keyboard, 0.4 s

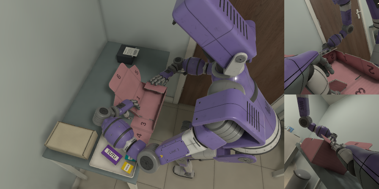R 112 944 691, -45 69 -56, -54 -71 -45, 29, tips 56 104 74, 26 143 97, 4 153 102, -18 145 96. L -45 866 466, 40 91 11, -53 33 -78, 46, tips 15 -17 124, 21 -77 125, 4 -78 125, -12 -77 122. Base. Camera 1670, 0 83 56, 100 1 0

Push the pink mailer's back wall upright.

R> x15 middle 1 0 0 ring 0 0 1 L> d3 f9 x8 thumb 0 -2 0 index 0 2 0 middle 0 4 0 ring 0 2 0
